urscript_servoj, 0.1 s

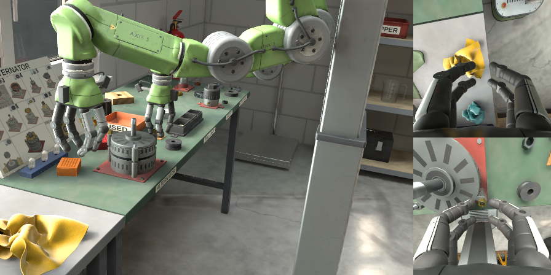R joints -20 -25 60 65 137 123 -109, 422 -73 116, 1 0 -100, -6 -100 0, 23, tips 19 -20 147, 18 20 147, -18 19 146, -18 -20 147. L joints 34 -32 94 46 52 -138 8, 393 411 241, 0 0 -100, -99 17 0, 23, tips 18 20 147, 18 -20 147, -18 -19 147, -18 19 147. Torso joints 777. Base. Camera -106 1170 614, 27 -90 -36, -95 -31 8
servoj([-0.3484, -0.4353, 1.0408, 1.1330, 2.3951, 2.1497, -1.9099]) # right
rq_move(208) # right
set_thumb([0.019, -0.020, 0.147]) # right
set_index([0.018, 0.020, 0.147]) # right
set_middle([-0.018, 0.019, 0.146]) # right
set_ring([-0.018, -0.020, 0.147]) # right
servoj([0.5969, -0.5590, 1.6442, 0.7964, 0.9108, -2.4071, 0.1462]) # left
rq_move(208) # left
set_thumb([0.018, 0.020, 0.147]) # left
set_index([0.018, -0.020, 0.147]) # left
set_middle([-0.018, -0.019, 0.147]) # left
set_ring([-0.018, 0.019, 0.147]) # left
set_torso([0.777])
set_base([0.000, 0.000, 0.0000])

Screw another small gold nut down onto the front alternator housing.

servoj([-0.3234, -0.4649, 1.1020, 1.0796, 2.4161, 2.1180, -2.3871]) # right
rq_move(207) # right
set_middle([-0.018, 0.020, 0.146]) # right
set_ring([-0.018, -0.020, 0.146]) # right
set_thumb([0.018, 0.020, 0.146]) # left
set_index([0.018, -0.019, 0.147]) # left
set_ring([-0.018, 0.019, 0.146]) # left
set_base([0.000, 0.000, 0.0001])
